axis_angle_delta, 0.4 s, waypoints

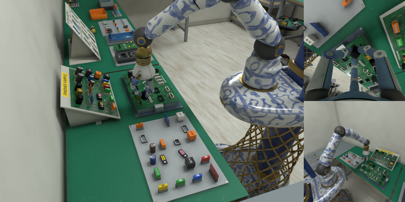R 563 -14 108, 1 -1 -100, 54 -84 2, 20, tips 0 -16 146, 16 9 146, -17 10 147. Base. Camera 632 792 697, -10 -78 -62, -99 14 -2

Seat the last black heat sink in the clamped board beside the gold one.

position: 1.2 -2.0 -0.2; rotation: 0.01 0.01 -1.00 16.8; gripper: 0.6; thumb: 0.0 0.6 -0.2; index: -0.9 -0.5 -0.4; middle: 0.9 -0.4 -0.4
base: 0.0 0.0 0.0
